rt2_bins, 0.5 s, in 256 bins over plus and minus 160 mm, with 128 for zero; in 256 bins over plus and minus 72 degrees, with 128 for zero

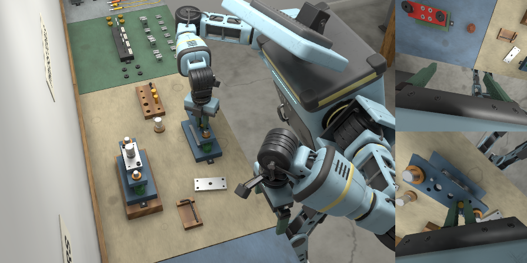R 380 -126 994, 1 0 -100, -76 65 -1, 13. L 376 398 1204, 0 0 -100, 0 -100 0, 110. Base. Camera 679 897 2060, -18 -67 -72, -95 30 -4

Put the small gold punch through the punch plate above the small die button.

0 128 127 138 128 128 128 198 128 128 128 128 128 128 0 128 128 128
